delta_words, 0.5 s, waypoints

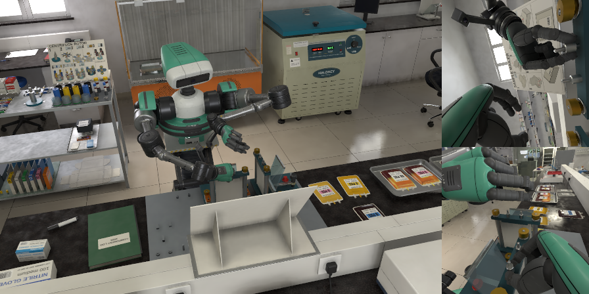R -31 968 1353, -8 75 65, 98 -8 21, 2, tips 17 35 124, 17 57 126, 6 46 63, -10 43 56, -22 42 51. L 70 869 1393, 88 33 -35, 25 31 92, 34, tips 15 -22 124, 24 -71 125, 6 -71 125, -10 -40 66, -21 -39 59. Base. Camera 1187, -2 52 85, 100 4 0

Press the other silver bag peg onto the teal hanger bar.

R down 2 away 1 tipaway 0 close 1t500515495i502483494m500499500r500500500l500500501 L left 19 down 3 away 17 tipnear 4 ccw 5 tipright 8 open 1t500500500i500500500r500500499l500500499 B500500500
